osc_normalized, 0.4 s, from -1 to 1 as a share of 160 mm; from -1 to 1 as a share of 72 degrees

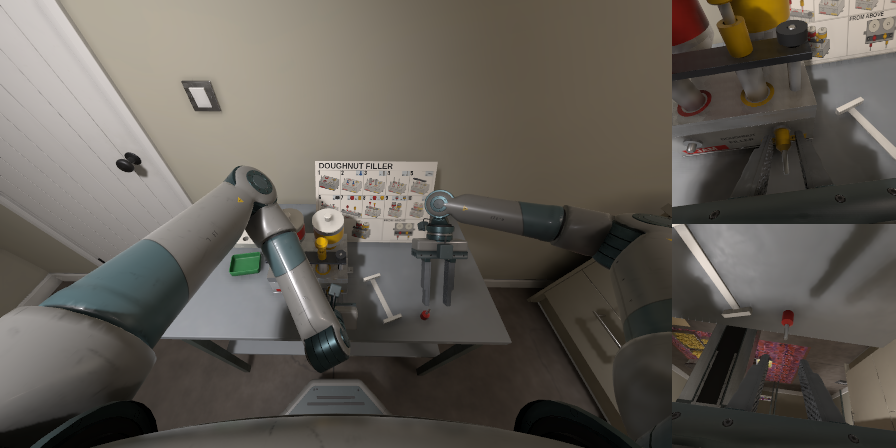R 375 -272 112, -70 1 -71, -2 -100 0, 45. L 422 12 53, 71 -1 -70, -2 -100 0, 34. Base. Head 0 49. Camera 134 -2 703, 66 0 -75, 0 -100 0

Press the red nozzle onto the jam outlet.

[0.000, 0.000, 0.000, 0.000, 0.000, 0.000, 0.30, -0.004, 0.013, -0.006, 0.000, 0.000, 0.000, 0.47, 0.000, 0.000, 0.000, 0.000, 0.000]
